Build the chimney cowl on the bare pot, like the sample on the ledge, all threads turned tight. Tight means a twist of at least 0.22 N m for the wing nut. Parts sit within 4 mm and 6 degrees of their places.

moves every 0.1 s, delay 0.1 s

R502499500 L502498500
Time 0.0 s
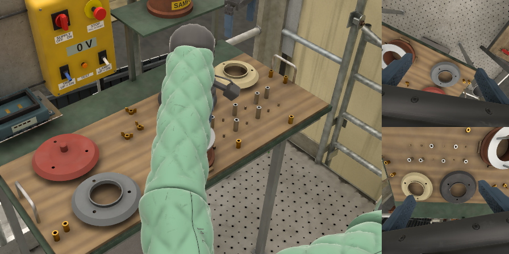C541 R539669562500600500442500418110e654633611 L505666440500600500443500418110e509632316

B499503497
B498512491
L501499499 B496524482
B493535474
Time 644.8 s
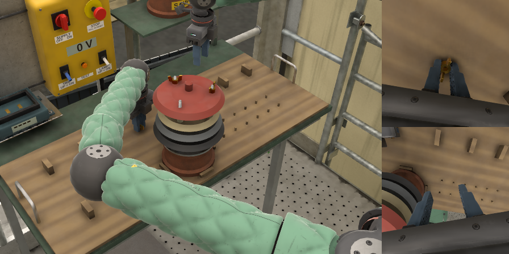C541 R512696559500600500543500590046e639626557 L463751542500600500558500582017e460671417

L502451493500488500500e501481500
L503447489500486500500e500480497
L504447487500486500500e499481494
L505449483500485500500e498482491
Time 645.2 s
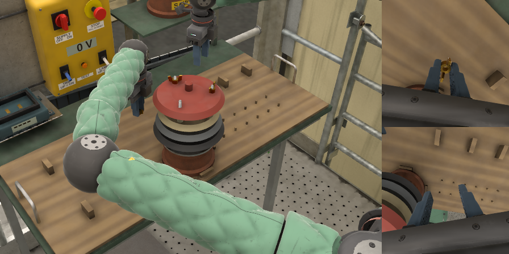C541 R512695559500600500543500590046e639626557 L463731540500600500544500590017e459661413

L506449480499485500500e498481489
L508452478499485500500e499480489
L510452476500485500500e498481486
L513455474500485499500e498483484
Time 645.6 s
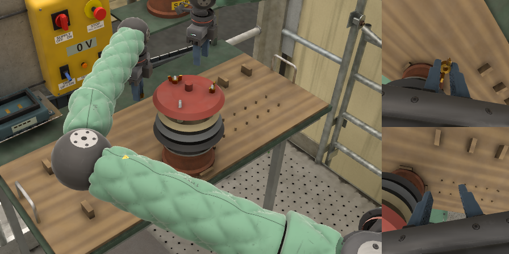C541 R512695559500600500543500590046e639626557 L465710532500600500523500597017e457650404

L515457472500485499500
L520460469499484500500
L523463467499484500500
L528469467499484500500e499486482
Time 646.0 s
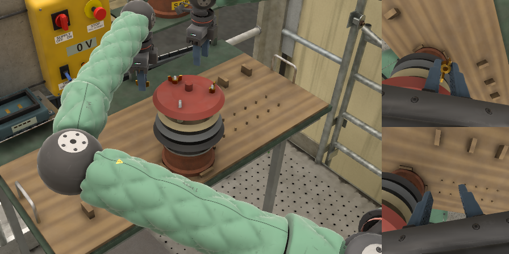C541 R512695559500600500543500590046e639626557 L472693520500600501500499600017e455641393

L532475466500484500500e499487482
L536482465500484499500e499490482
L538488466499484499500e499493485
L537495470499485499500e499497489
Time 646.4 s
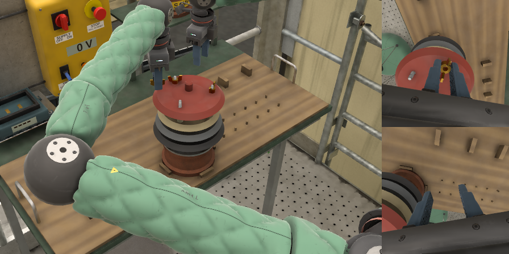C541 R512695559500600500543500590046e639626557 L484682505500600501476499597017e454635382

L532501476500488500500e499500493
L520505486500492500500
L511507494
hold
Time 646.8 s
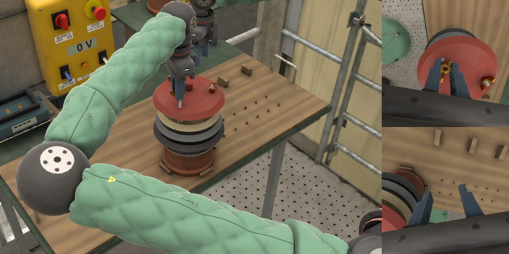C541 R512695559500600500543500590046e639626557 L497682495500600501459499591017e454633376

L502501499
hold
hold
L502498500
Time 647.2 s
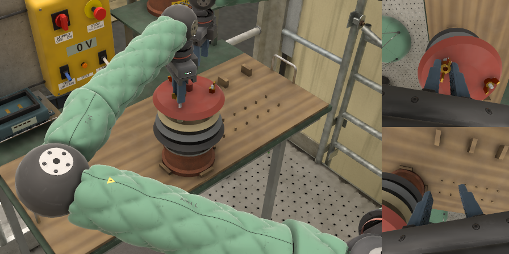C541 R512696559500600500543500590046e639626557 L497684494500600500458500591017e454633376

hold
L502499501
hold
hold
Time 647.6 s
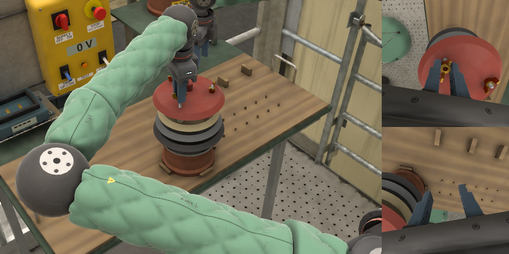C541 R512695559500600500543500590046e639626557 L497684495500600500458500591017e454633376

L502498500
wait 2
L502499499500499500500
hold
L501500499
L501502499
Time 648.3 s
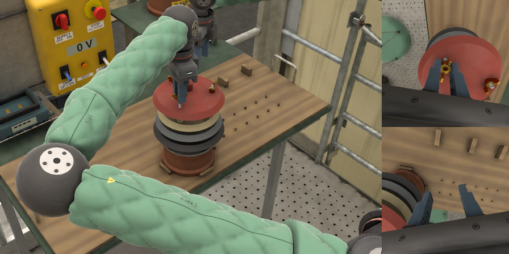C541 R512695559500600500543500590046e639626557 L498684495500600500458500591017e454633376

L502504500
L502504500
L502506500
L502508500499500500500
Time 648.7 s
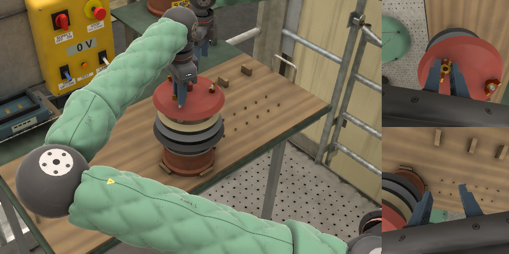C541 R512695559500600500543500590046e639626557 L498685494500600500458500591017e454634376

L501499500499500500500
hold
hold
hold
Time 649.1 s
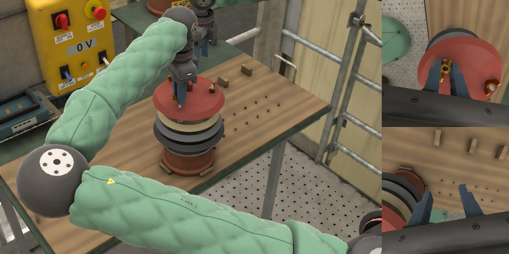C541 R512696559500600500543500590046e638626557 L497685495500600500457500591017e454634376

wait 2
L502500500
L502502500
L502505500
L502507500
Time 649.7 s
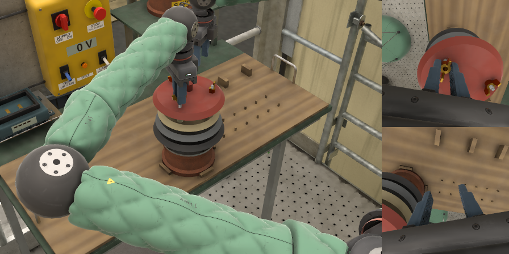C541 R512695559500600500543500590046e639626557 L497685494500600500457500590017e454634376

L501499500
hold
L502499500
hold
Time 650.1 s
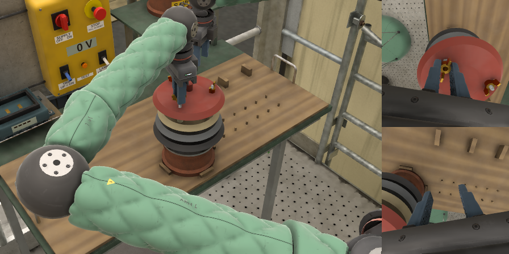C541 R512696559500600500543500590046e638626557 L497685495500600500458500591017e454635376

hold
hold
L502498499
L502496499
